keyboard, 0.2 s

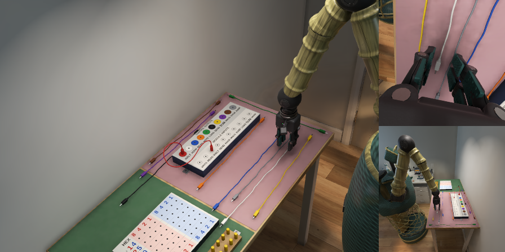R 286 1213 1285, 2 100 4, -77 -1 64, 36. Base. Camera 1270, -6 65 76, 100 9 0

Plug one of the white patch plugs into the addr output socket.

> d2 f13 i1
